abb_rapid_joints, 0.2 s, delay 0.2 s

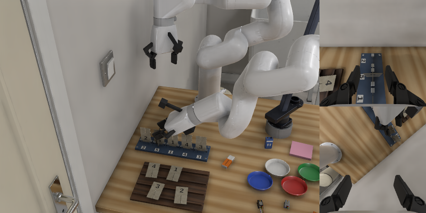R joints -54 -65 22 153 29 89 -128, 282 -368 1068, 13 11 -99, 99 -11 11, 89. L joints 50 41 15 118 20 -34 -21, 409 -237 884, 46 -66 -59, -82 -57 0, 56. Camera 1043 589 1740, -49 -64 -58, -78 63 -4
T_ROB_R: MoveAbsJ [-53.9,-64.7,22.0,153.0,29.2,89.0,-128.4], vmax, fine, tool0;
T_ROB_R: g_MoveTo 89.0;
T_ROB_L: MoveAbsJ [49.9,40.7,15.4,118.1,20.0,-34.1,-21.0], vmax, fine, tool0;
T_ROB_L: g_MoveTo 56.0;

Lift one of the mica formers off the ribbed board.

T_ROB_R: MoveAbsJ [-53.0,-61.7,30.0,154.3,41.5,84.1,-119.4], vmax, fine, tool0;
T_ROB_R: g_MoveTo 55.0;
T_ROB_L: MoveAbsJ [49.9,29.7,15.5,124.9,22.9,-30.2,-21.2], vmax, fine, tool0;
